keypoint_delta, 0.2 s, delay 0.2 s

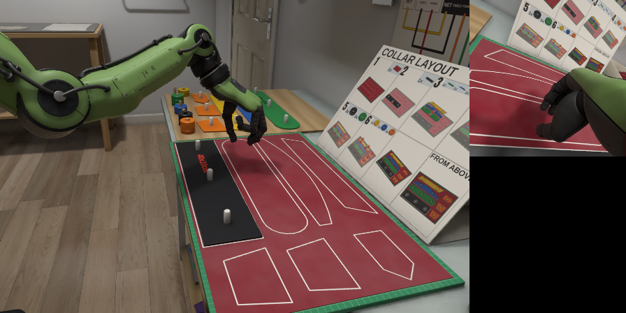R 28 312 709, 0 100 1, 100 0 -10, 23, tips 15 28 125, 23 65 126, 6 65 126, -10 40 66. Base. Camera 397, 2 45 89, 100 -3 0

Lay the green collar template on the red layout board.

R500501502496500500504500499t500500500i501501500m500501500r500500500 B618503535
